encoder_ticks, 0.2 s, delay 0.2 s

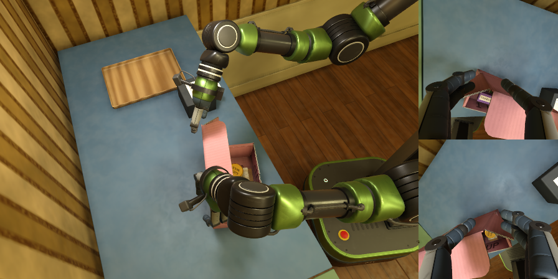R joints -6 38 72 39 -77 116, 751 -68 227, 23 9 -97, -33 -93 -17, 44, tips 0 -31 146, 12 30 147, -12 29 147. L joints 4 38 72 45 -84 108, 753 172 226, 23 -11 -97, 32 -93 18, 44, tips 0 31 145, 12 -30 147, -12 -30 147. Torso joints 639. Base. Camera 749 418 921, -3 -52 -86, -99 11 -3
1975,2482,2871,2497,1166,3368,44,0,-31,146,12,30,147,-12,29,147,2092,2482,2867,2559,1092,3280,44,0,31,145,12,-30,147,-12,-30,147,639,0,0,2048

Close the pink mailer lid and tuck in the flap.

1956,2440,2897,2449,1233,3442,44,0,-31,146,12,30,147,-12,30,147,2075,2435,2904,2517,1157,3344,44,0,31,146,12,-31,147,-12,-30,147,639,0,0,2048
